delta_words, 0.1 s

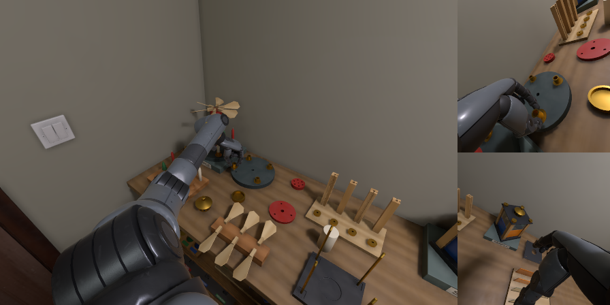R 554 322 0, 0 100 0, 81 0 59, 96, tips 17 -13 122, 29 106 123, 6 107 125, -18 107 121. L 22 574 711, 3 100 1, -96 3 -28, 5, tips 17 -32 123, 25 -62 125, 6 -44 65, -13 -41 58. Base. Head 54 36. Camera 1471, 0 59 81, 100 0 0

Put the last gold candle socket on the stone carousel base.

R near 1t500500500 L right 9 down 10 away 6 tipaway 0 close 5t501495499i499505499m500500500r500500500 B500500500 E500500
